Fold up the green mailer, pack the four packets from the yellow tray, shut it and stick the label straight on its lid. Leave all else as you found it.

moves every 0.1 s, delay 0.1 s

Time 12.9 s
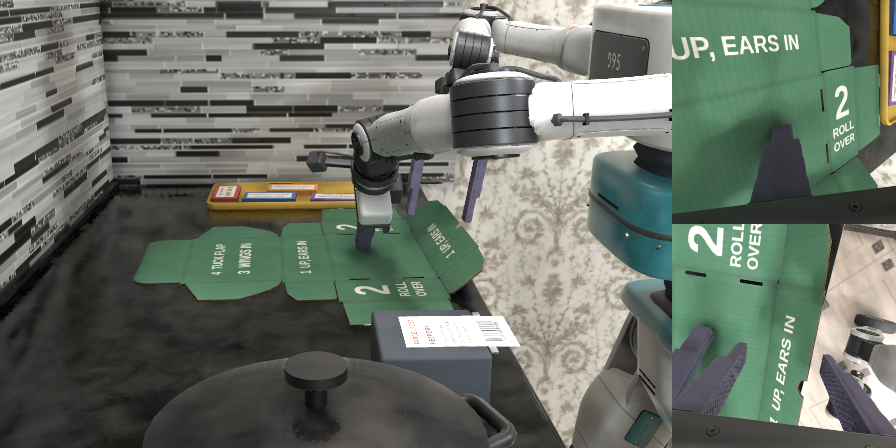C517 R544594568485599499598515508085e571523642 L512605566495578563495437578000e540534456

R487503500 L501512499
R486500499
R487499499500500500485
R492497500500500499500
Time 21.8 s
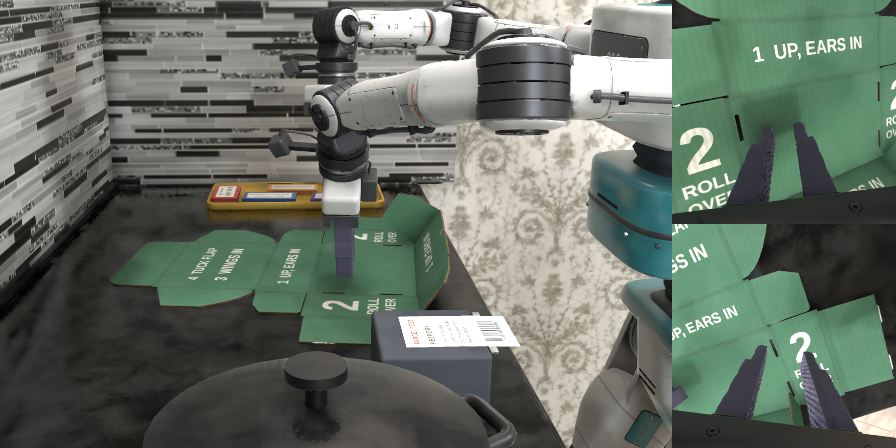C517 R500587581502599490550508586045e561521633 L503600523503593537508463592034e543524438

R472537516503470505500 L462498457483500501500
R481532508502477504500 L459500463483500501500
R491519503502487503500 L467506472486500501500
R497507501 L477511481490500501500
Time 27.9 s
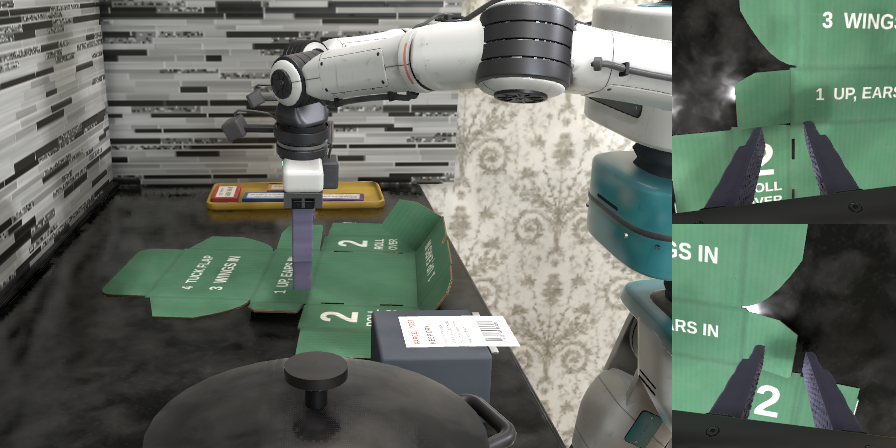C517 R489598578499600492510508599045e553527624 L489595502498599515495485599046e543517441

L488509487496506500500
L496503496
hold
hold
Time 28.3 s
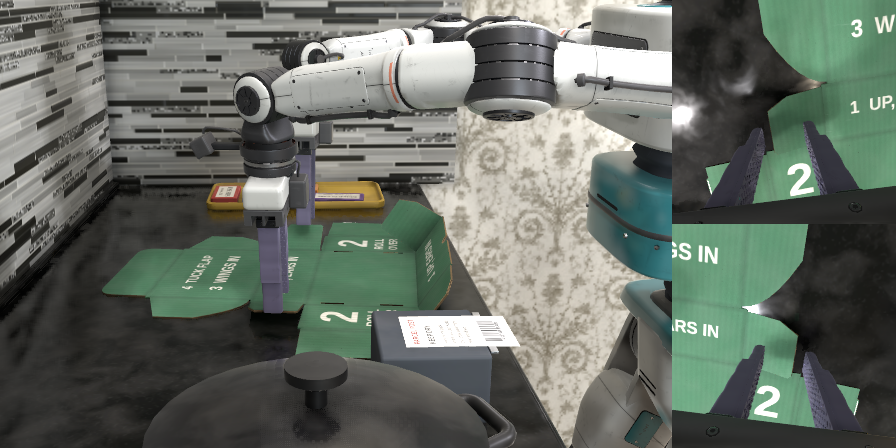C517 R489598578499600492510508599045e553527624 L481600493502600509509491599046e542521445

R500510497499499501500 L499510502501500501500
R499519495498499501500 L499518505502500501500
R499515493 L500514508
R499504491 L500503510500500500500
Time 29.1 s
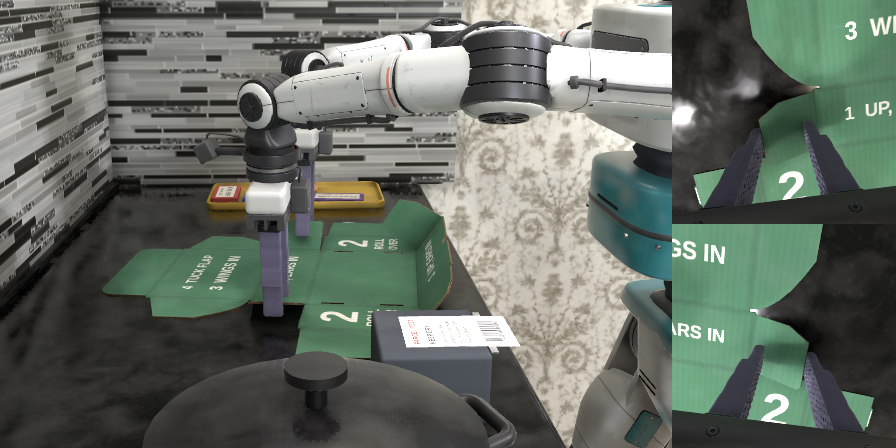C517 R488601574499600493509507599046e551528621 L481601496500600507509493599046e541522449

R498482479492500501500 L502482522508500499500
R498481475488500501500 L502481526512500499500
R498488471485500501500 L503488530515500499500
R497497468484500502500 L503497532516500499500
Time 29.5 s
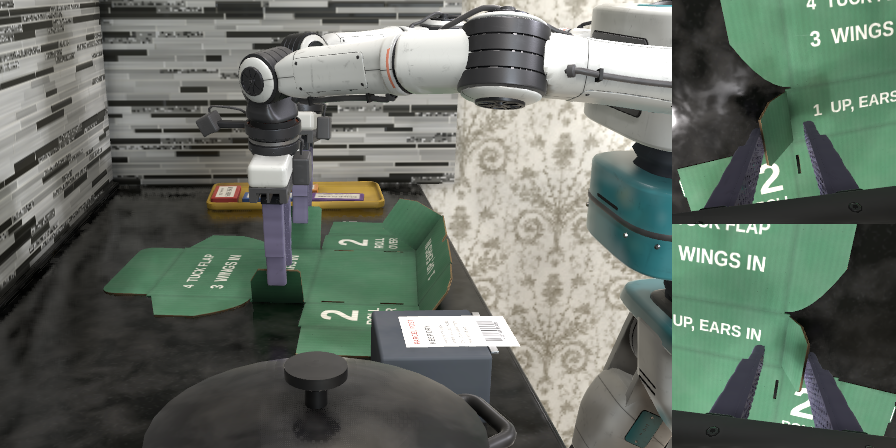C517 R488593565499599483509517598045e550527620 L482593506501599517509483598046e541519450

R497506468484500502500 L502506532517500499500
R497512471484500501500e501515502 L502512529516500499500
R498516478487500501500 L502516522512500499500
R499517485491500501500 L501517515508500499500
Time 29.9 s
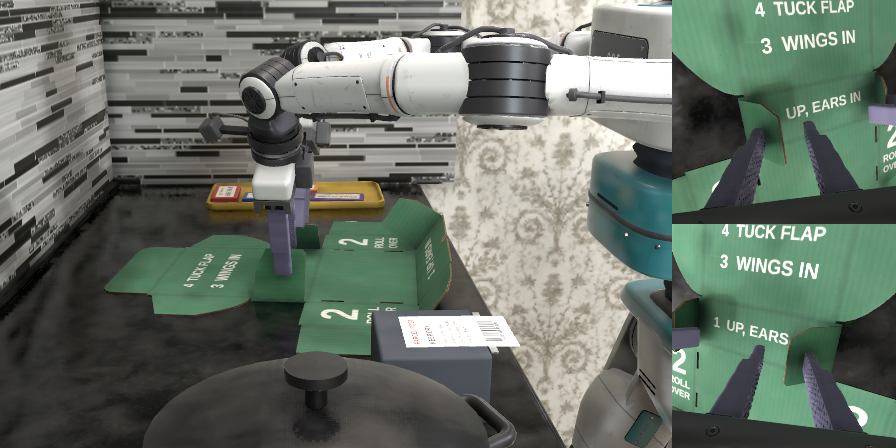C517 R486595552496592461508540591045e551532621 L483595519503592540509460591046e541526448

R500515492 L500516508505500500500
R500513496 L500514503502500500500
R500508498 L500509500
R500504500 L500504499499500500500
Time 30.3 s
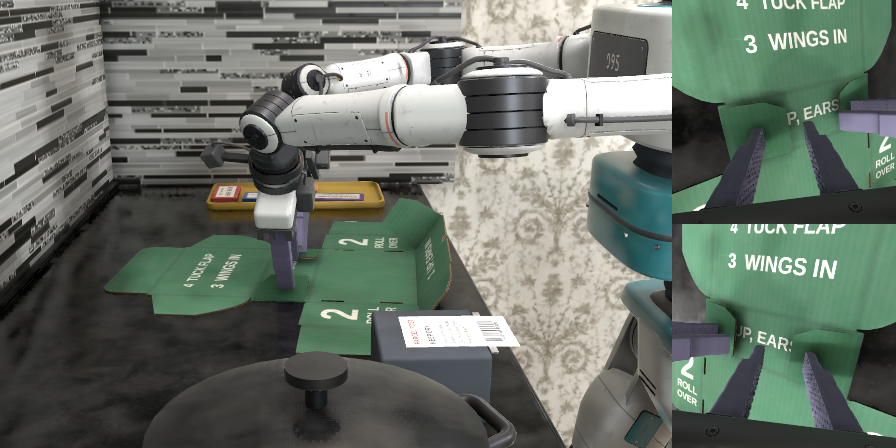C517 R486601547495588453508547588045e551537621 L484601524504588547508453588045e541532448

R500496503505500499500 L500495496495500500500
R500486508510500499500 L499485491490500500500
R501478517515500499500 L498478482485500501500
R502479526518500498485 L501478475482499502500
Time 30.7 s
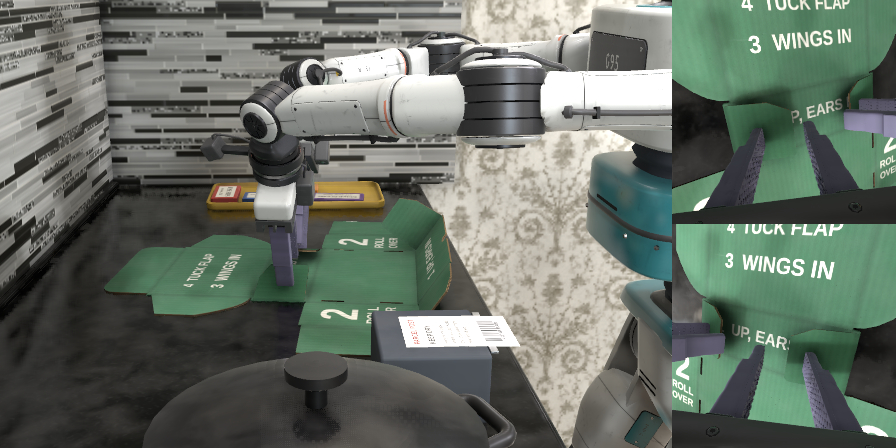C517 R486598549496592460508540591045e550534619 L483598522504591541508459591046e541528449

R497489526518500498500 L515485474488497501500e505472484
R492499522517500499500 L532493478496495500460
R491503518516500499500 L542502493501486501460
R491503517515500499500 L546510511504476502460
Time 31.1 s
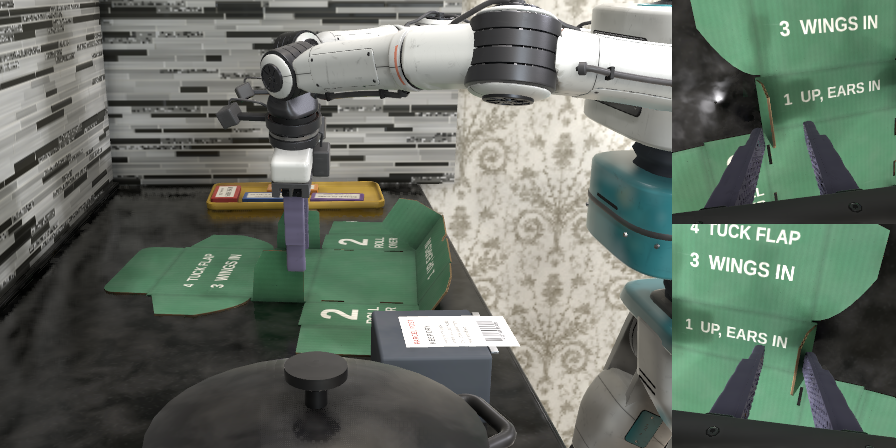C517 R485593559499599485509515599039e547525613 L490592511500597524505476597046e543517443

R494502513510500499500 L546514524505472501465
L543515527504473501500e504481503
L535518522503478501500e501484511
L524521513503483500500e499492510
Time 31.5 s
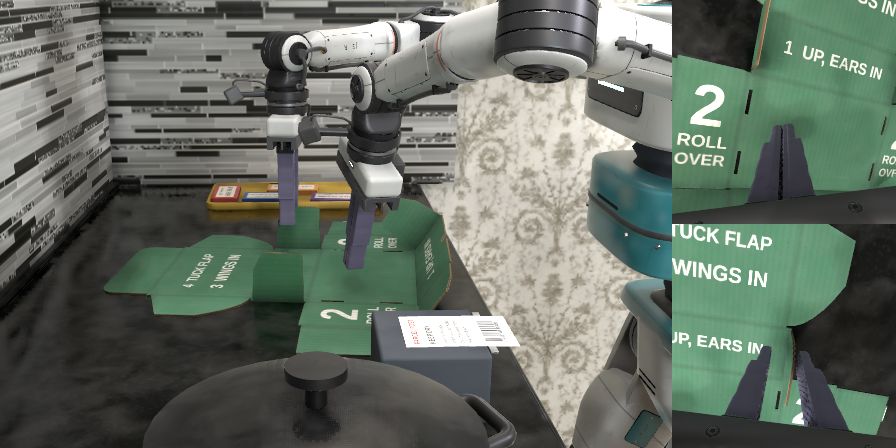C517 R482594564500600500509500600030e544524607 L509597519487595527470470590000e547509435

L513516506502490499500
hold
R500501500
hold
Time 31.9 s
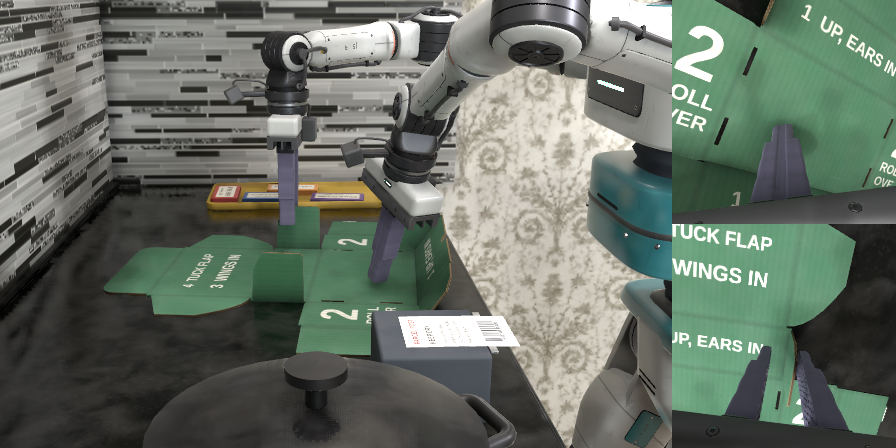C517 R482594564500600500509500600030e544524607 L516603522482594527456467584000e546507439

hold
hold
R500501504500500500470 L500506504
R499502508 L500512507
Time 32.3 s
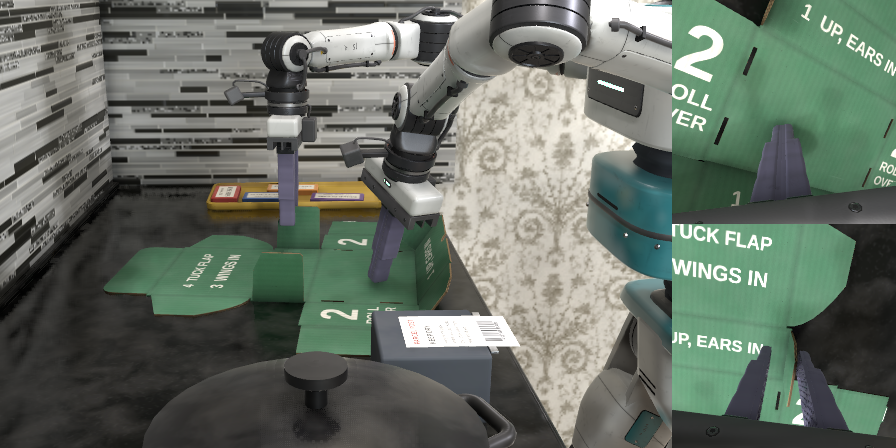C517 R482594565500600500509500600030e544524607 L516603523482594527456467583000e546507439

L500513506
L500512502
L500513501
R499501500
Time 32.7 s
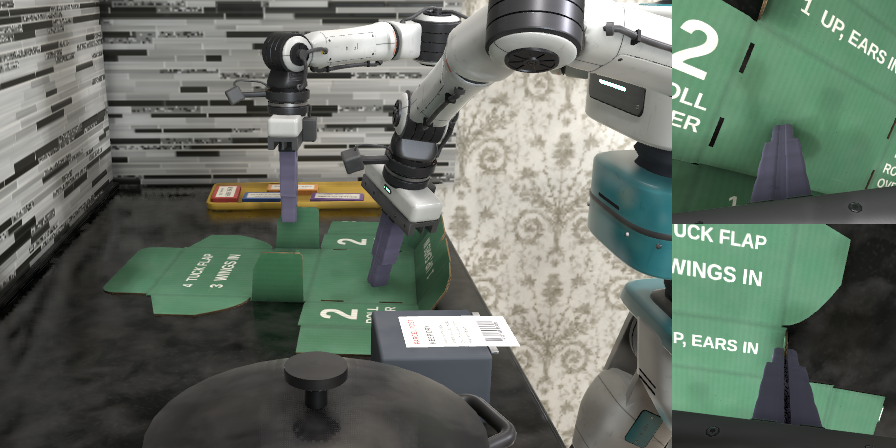C517 R482594566500600500509500600002e545524608 L516605524481594528456467583000e545509441

R501499500500500501500
R504498500500500502500
R508494500500500503500
R514491499500500503500
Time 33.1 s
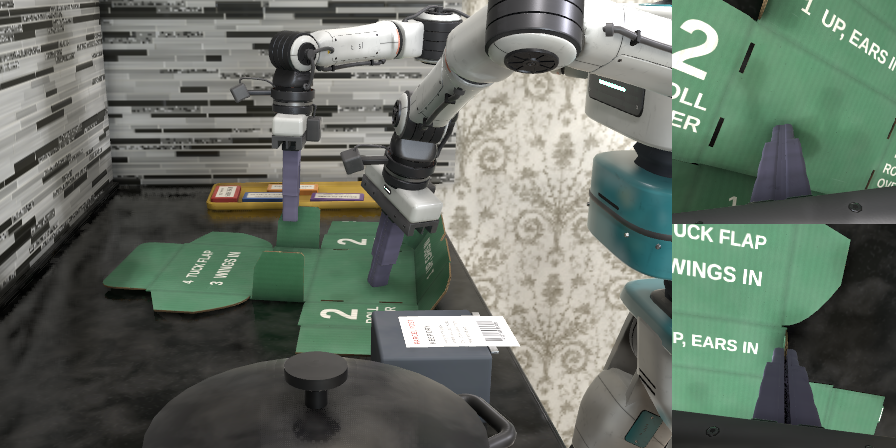C517 R483594566496600501509500600002e546524610 L516606524482594528456467584000e545509441

R519489497500500504500
R524489494499498504500
R528492492498497503500
R531496491498497503500
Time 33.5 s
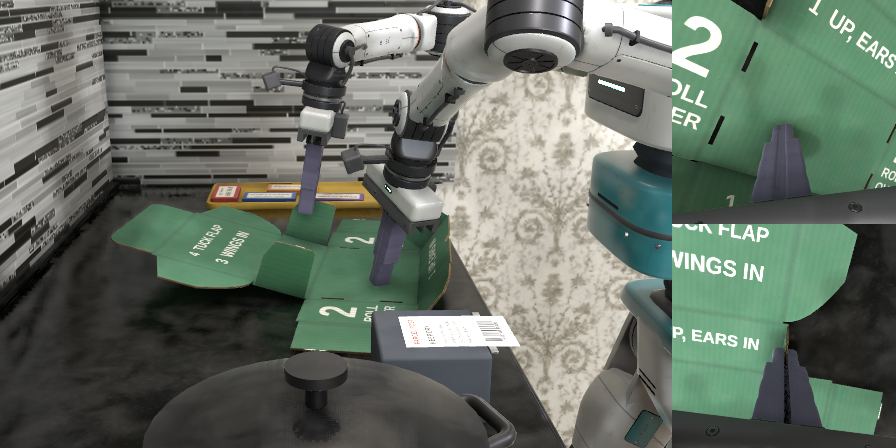C517 R489591568485599504512498599002e550521619 L516605525483594528457467584000e545509440

R533501490498496504500
R534509490498496503500
R532517491499496502500
R529523491499496501500e506505508 L497510499
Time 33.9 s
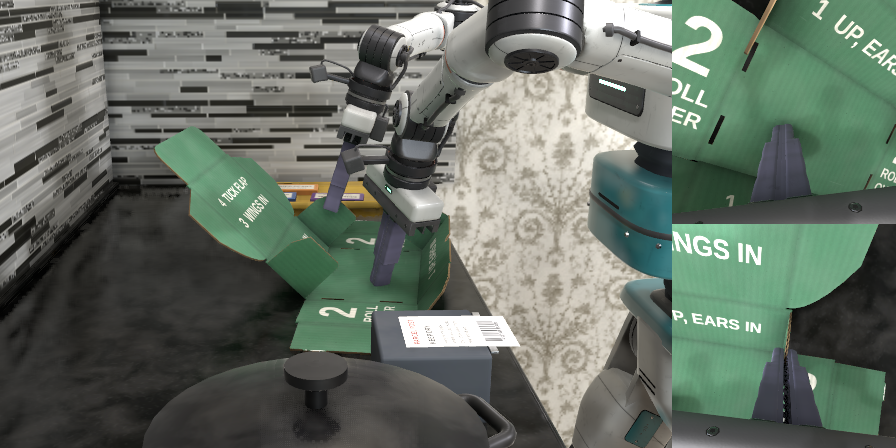C517 R501590566469595505513499599003e556520628 L516606525483594528457467584000e545509441

R525528492499496499500 L497500499
R520531493499495498500 L497489496500497499500
R512530494 L502478482501488496500
R504526495 L506475466502477493500
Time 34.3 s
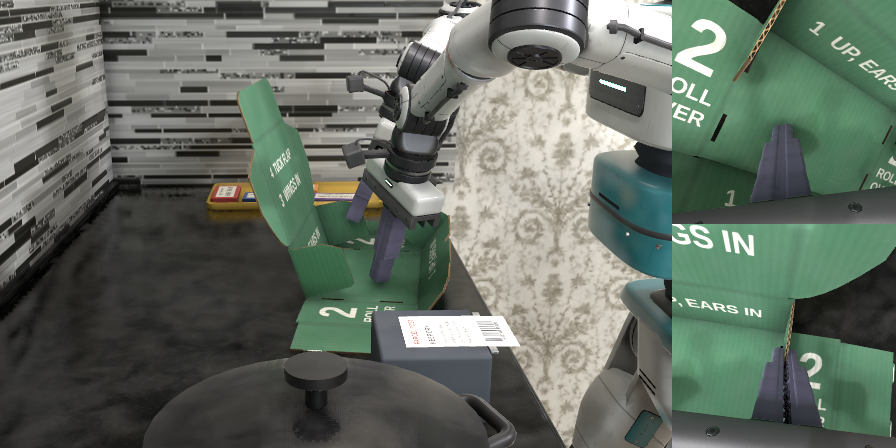C517 R509594565462592506513499599003e559521631 L517602523483595527453468582000e546508440

R501521498 L504483451503471491500e522485460
L503495443503469490500e525492455
L511505443503468489500e526499456
L521513446503468489500e528505457
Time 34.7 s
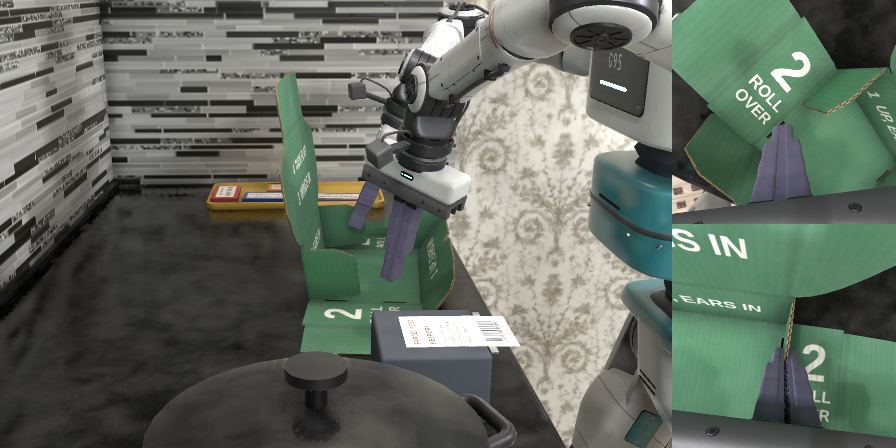C517 R509596564462592504510500599002e559522631 L520596501484596524419473552000e554502423

L529516452503469489500e529515457
L533515459502472490500e530523458
L535512475501483493500e524521470
L534508492500494497500e515511484
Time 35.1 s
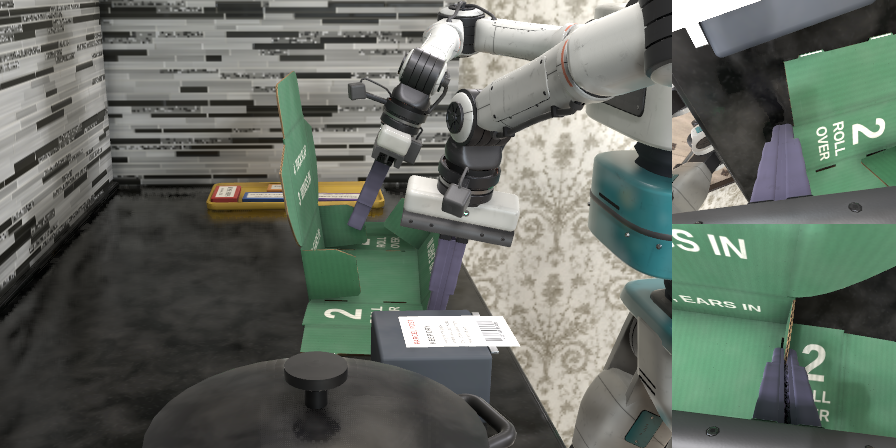C517 R509596564462592504510500599002e559522631 L533602482487597523402485511000e567509404

L520504500
hold
L498501500
hold
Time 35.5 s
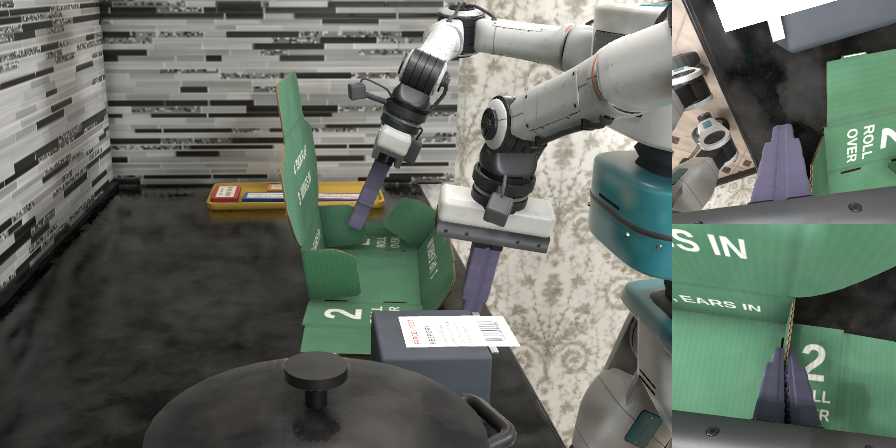C517 R509596564462592504510500599002e559522631 L541603481488597522401486509000e572512399

hold
L498501501500500500500
L499502510
L501505526
L495501527500500499500
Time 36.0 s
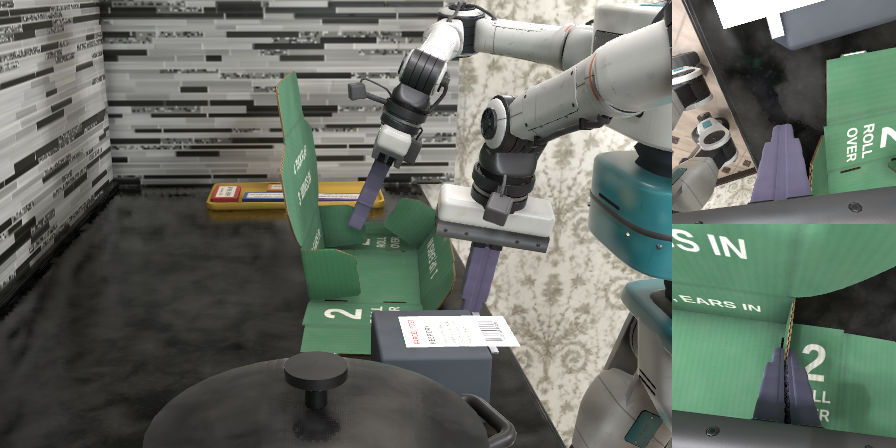C517 R509596564462592504510500599002e559522631 L541603482488597522401485509000e570511401

L481491511500500497500
L470483502500500496500
L464480507500500496500
L464481518500500496500
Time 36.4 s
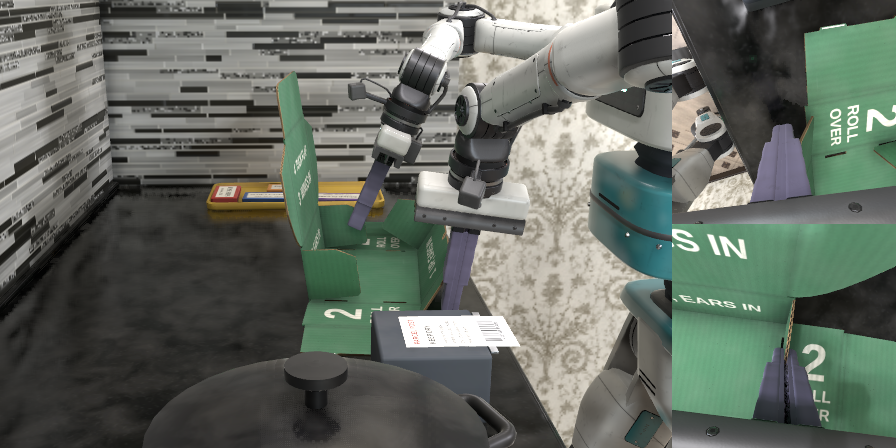C517 R509596564462592504510500599002e559522631 L535600489491597522401489509000e563509407

L469484528500500496500e478492531
L478489534499500496500
L485494536499500496500
L493500536500500497500
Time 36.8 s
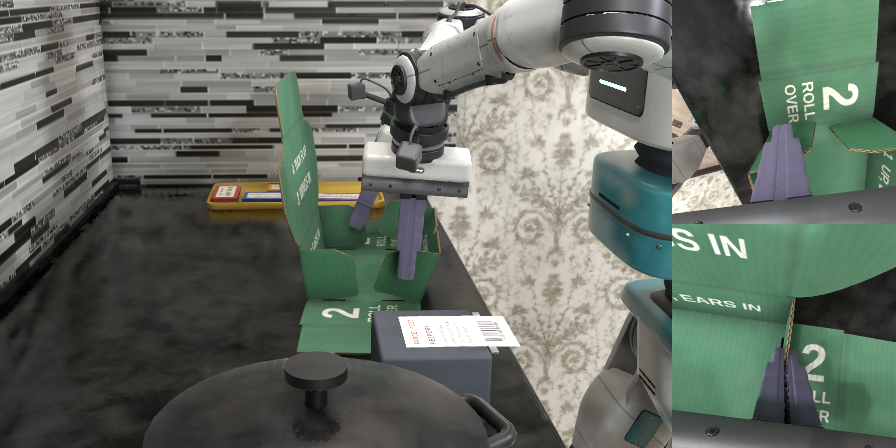C517 R509596564462592504510500599002e559522631 L523592500497598521401495509000e555506420

L501506535
L508509532501500499500
L514512525
L516513517e496499513
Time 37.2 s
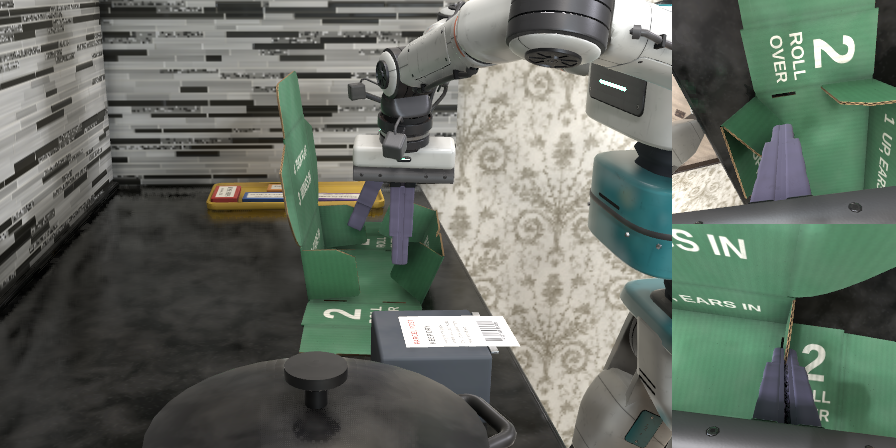C517 R509596564462592504510500599002e559522631 L523593515501598520400499509000e548507433

L515513511500500499500
L511510506
L505506502
L499502500
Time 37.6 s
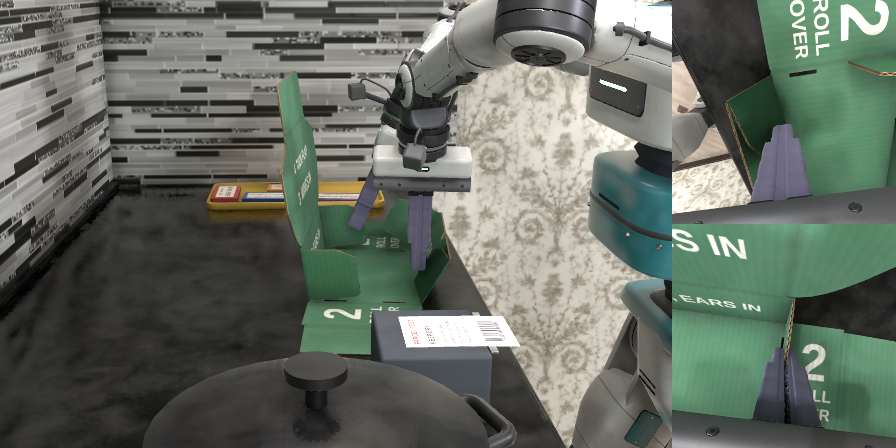C517 R509596564462592504510500600002e559522631 L530598520501598520400499509000e546507438

L494499499
L489495499
L485490500
L483483500
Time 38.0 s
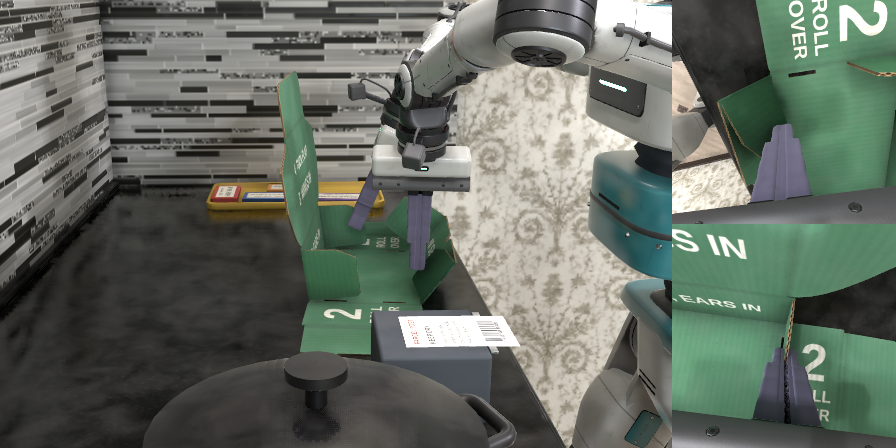C517 R509596564462592504510500600002e559522631 L529597520501598521400500509000e546507438

L484477499
L488474496499500501540
L492472493498500501540
L493476487497500501540
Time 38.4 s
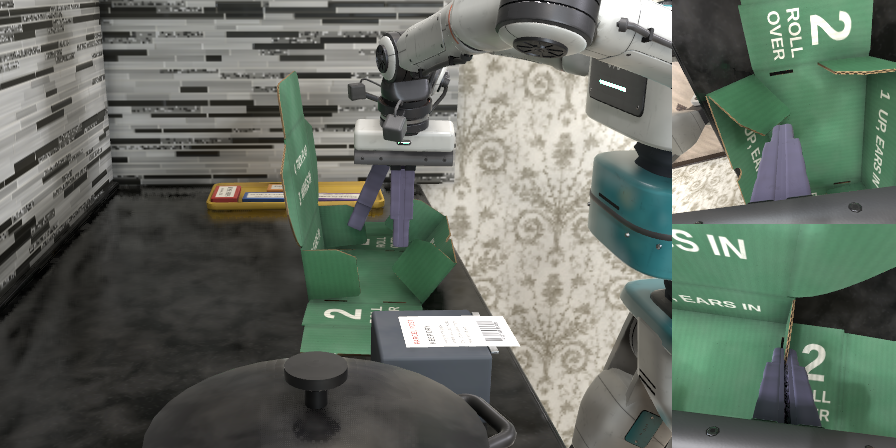C517 R509596564462592504510500600002e559522631 L523589520501598521400499509000e548505437

L490483479497499501540
L488491475497500501540e508492488
L488497476497500501540
L489502481498500501540
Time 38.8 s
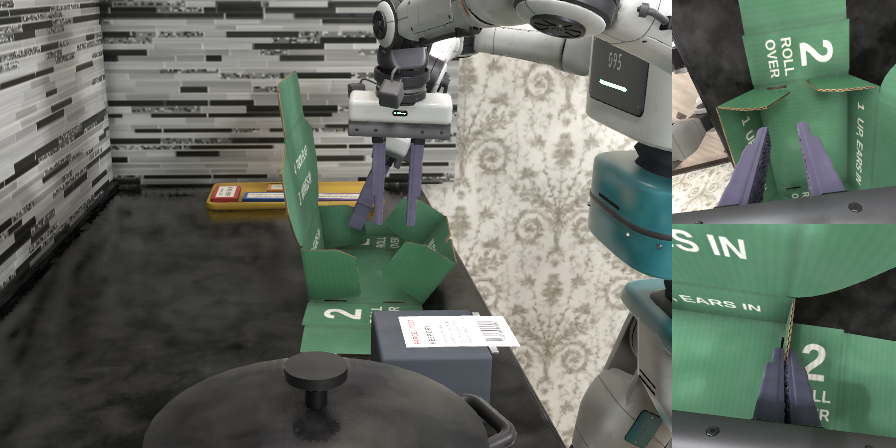C517 R509596564462592504510500599002e559522631 L520579511499599516400497509040e551500433

L492506488499500500540
L495507493499500500526
hold
hold
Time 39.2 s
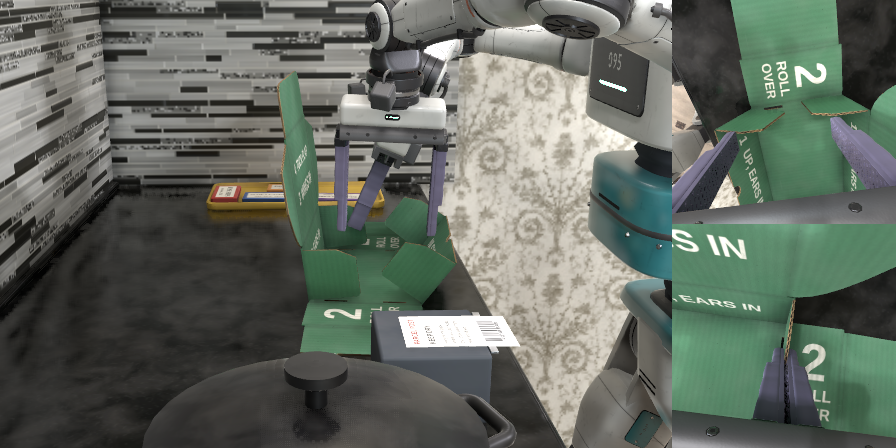C517 R509596564462592504510500599002e559522631 L517580505498599514400496509106e552501430

hold
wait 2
L496503501
hold
hold
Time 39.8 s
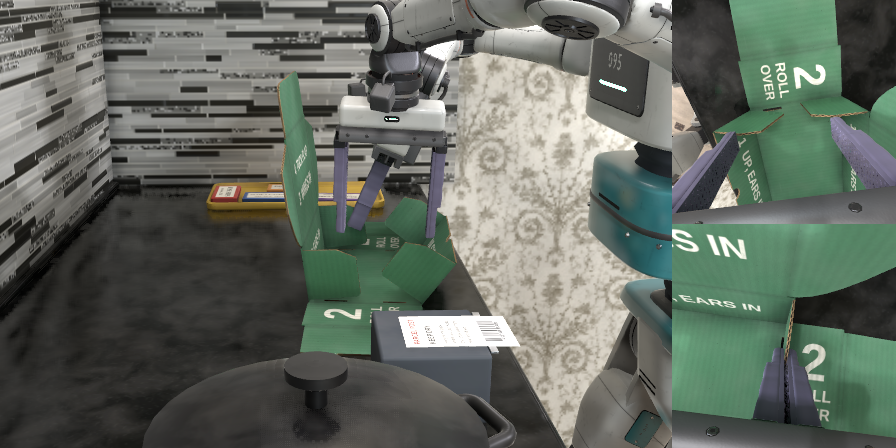C517 R509596564462592504510500600002e559522631 L517580505497599514400496509106e552501430

hold
L497509500500500500496
L496516500500500500483
L494514501
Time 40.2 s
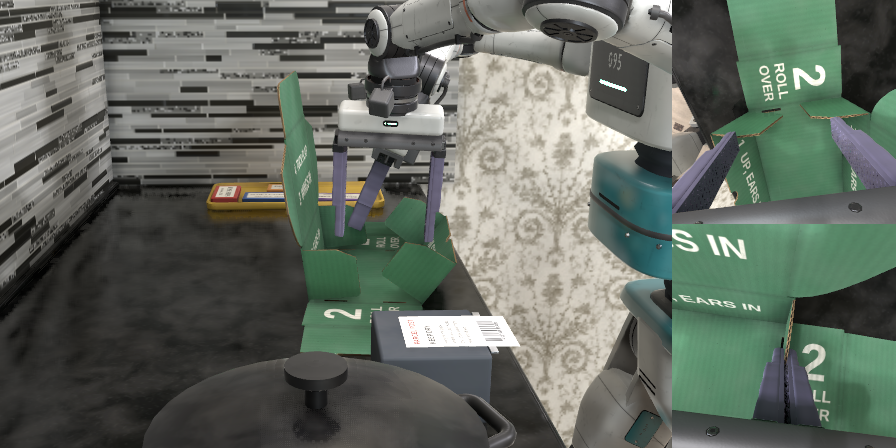C517 R509596564462592504510500600002e559522631 L516583505497599514400496509106e552501430

L492508501500500500470
L491508501
L490508501500500501485
L491510500500500501500
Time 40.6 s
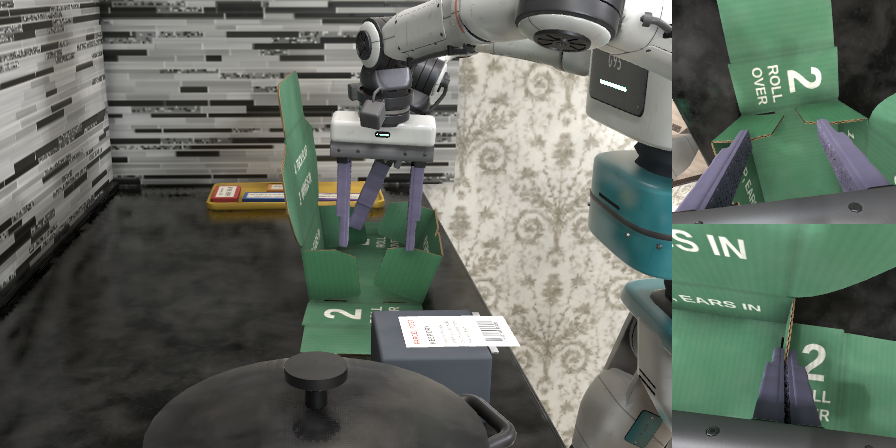C517 R509596564462592504510500600002e559522631 L514585505497599514400496509076e550503431

L491510500500500501489
L492513500500500501500
R500515500499499495516 L492513500500500502500
R500513500 L496514500
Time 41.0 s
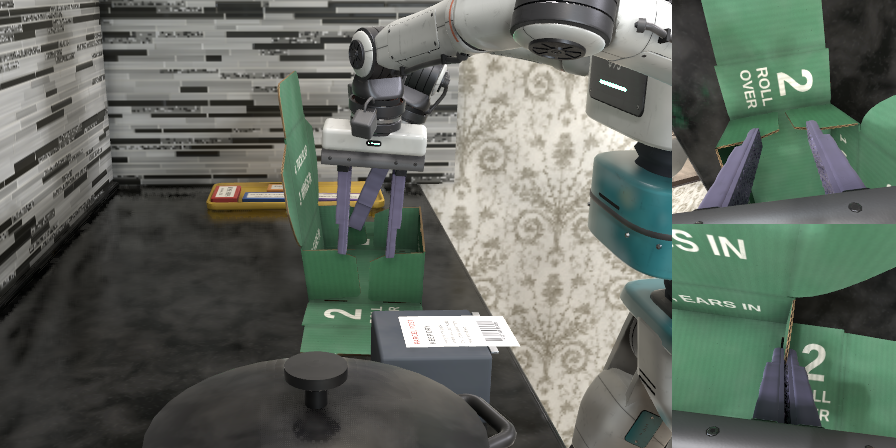C517 R509596564462592504510500600002e559522631 L511588506495599515401494509052e549505432

R500511500 L497517499
R500508500500499496500
R499504500
R498496500
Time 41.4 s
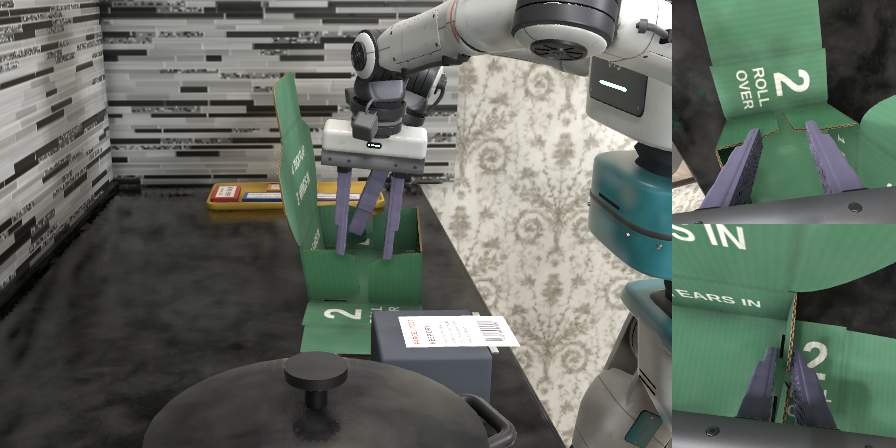C517 R509598564465594504509499600018e559523631 L510588506493599516401491508051e549505431

R499491500
R499478500
R501465503
R506464517499500495500
